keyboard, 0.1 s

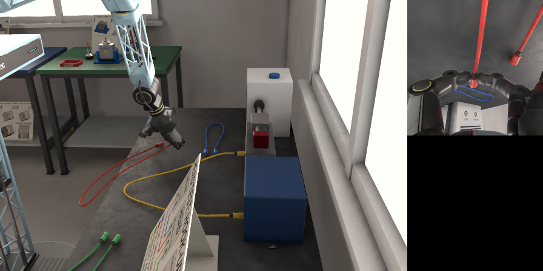R -139 702 1389, 26 91 31, -63 -9 77, 7, tips 0 -18 156, 30 126 155, 0 12 158, -30 126 155. Camera 749, -2 43 90, 100 4 0

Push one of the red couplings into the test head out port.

> d25 r6 w2 i1 q1 l1 x7
